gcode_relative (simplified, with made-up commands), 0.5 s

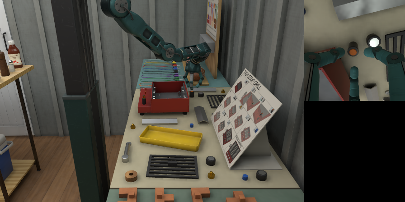R 445 347 71, 0 0 -100, 73 -68 0, 45, tips 0 -31 152, 26 15 152, -26 15 152. Base. Camera 309 -1192 627, -7 92 -39, 100 6 -3

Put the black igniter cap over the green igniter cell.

G91 G1 X-2.3 Y0.2 Z-33.3 A0.0 B0.0 C0.0 S17.1
M100 (thumb) 0.0 8.8 -2.6
M100 (index) -10.7 -6.6 -3.5
M100 (middle) 11.8 -6.3 -3.9
